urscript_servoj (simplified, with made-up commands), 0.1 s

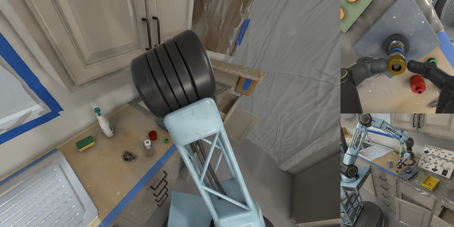R joints -63 32 -49 103 28 58 167, 626 289 1043, -1 0 -100, -96 -28 1, 32, tips 0 -28 158, 30 125 157, 0 27 160, -30 125 157. Torso joints 485. Base. Head 10 44. Camera 21 218 1640, 71 12 -70, 17 -99 0
servoj([-1.1045, 0.5602, -0.8536, 1.7975, 0.4971, 1.0178, 2.9109])
rq_move(202)
set_thumb([0.000, -0.028, 0.158])
set_index([0.030, 0.125, 0.157])
set_middle([0.000, 0.027, 0.160])
set_ring([-0.030, 0.125, 0.157])
set_torso([0.485])
set_base([0.000, 0.000, 0.0000])
set_head([0.1671, 0.7708])

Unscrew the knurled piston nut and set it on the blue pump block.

servoj([-1.1149, 0.5599, -0.8629, 1.8072, 0.5029, 1.0062, 2.9078])
rq_move(208)
set_thumb([0.000, -0.030, 0.158])
set_middle([0.000, 0.022, 0.160])
set_base([0.000, 0.000, 0.0004])
